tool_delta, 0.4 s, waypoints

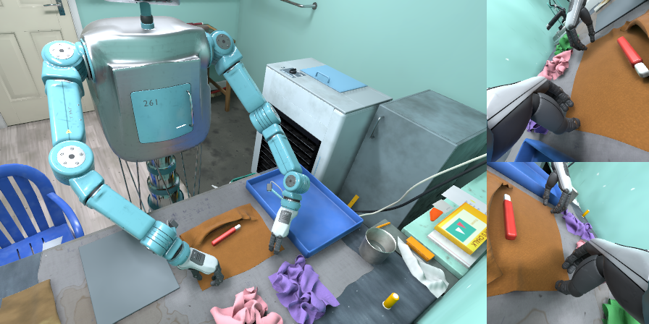R -36 797 412, 9 100 -1, 99 -9 -14, 27, tips 15 25 124, 21 67 126, 4 67 126. L 180 797 542, -3 100 -8, 31 9 95, 26, tips 15 -26 125, 21 -68 125, 4 -68 125. Base. Camera 814, 6 64 77, 100 -9 0

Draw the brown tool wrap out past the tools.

R500502504500500500492t500501500i500495500m500496499 L500498504500500500474t502479494i500513497m500507498 B500500500
